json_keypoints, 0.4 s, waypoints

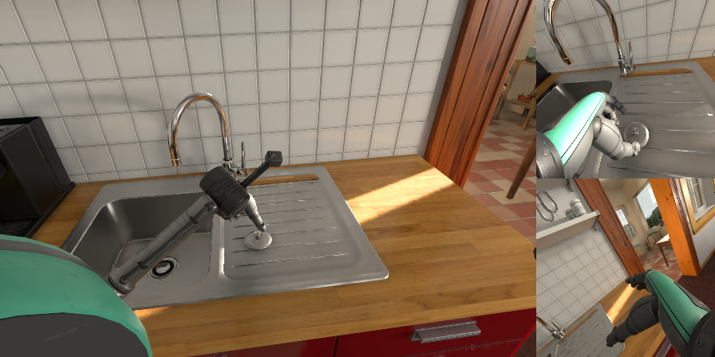R 492 -54 1187, 30 89 -33, 95 -25 18, 96, tips 15 -12 123, 21 106 124, 4 106 125, -13 107 122, -28 104 102. L 463 406 995, 40 -13 -91, -36 -93 -2, 41, tips 15 -8 124, 15 -85 125, 6 -43 73, -10 -40 64, -22 -40 57. Camera 94 56 1406, 66 54 -52, 62 -79 -3
{"right": {"points": [455.7, -161.7, 1227.0, 436.6, -39.9, 1176.5, 546.9, -69.0, 1197.9], "thumb": [15.0, -12.0, 123.1], "index": [21.1, 105.6, 124.2], "middle": [4.0, 106.3, 125.3], "ring": [-12.5, 106.7, 121.6], "little": [-28.1, 104.4, 102.2]}, "left": {"points": [414.5, 422.0, 1103.4, 452.1, 377.6, 994.1, 473.8, 434.3, 995.4], "thumb": [15.2, -8.5, 124.0], "index": [15.1, -84.9, 125.2], "middle": [6.5, -43.5, 73.2], "ring": [-9.8, -40.1, 64.4], "little": [-21.7, -39.8, 57.3]}}

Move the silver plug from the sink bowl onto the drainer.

{"right": {"points": [455.5, -161.8, 1227.2, 436.5, -39.9, 1176.7, 546.8, -69.1, 1198.1]}, "left": {"points": [377.1, 414.8, 1143.6, 422.8, 368.5, 1038.3, 444.5, 425.1, 1040.3], "thumb": [15.3, -8.1, 124.0], "index": [15.1, -85.2, 125.2], "middle": [6.5, -43.6, 74.2], "ring": [-9.8, -40.2, 65.5], "little": [-20.7, -39.4, 59.6]}}
